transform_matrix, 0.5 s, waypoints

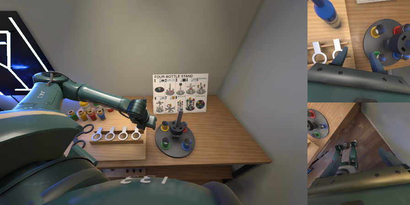R 310 -278 460, 0 0 -100, 0 -100 0, 110. L 386 243 138, 37 4 -93, 19 -98 3, 63. Base. Head 30 40. Camera 103 42 595, 66 38 -64, 50 -87 0
right matrix: 1.000 -0.001 0.000 0.310 -0.001 -1.000 0.001 -0.278 0.000 -0.001 -1.000 0.460; gripper: 0.110
left matrix: 0.910 0.191 0.368 0.386 0.188 -0.981 0.044 0.243 0.370 0.029 -0.929 0.138; gripper: 0.063
base: 0.000 0.000 0.000
head: 0.523 0.699

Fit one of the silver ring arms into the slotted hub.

left matrix: 0.842 0.514 0.164 0.356 0.509 -0.858 0.074 0.316 0.178 0.021 -0.984 0.109; gripper: 0.042
head: 0.522 0.699
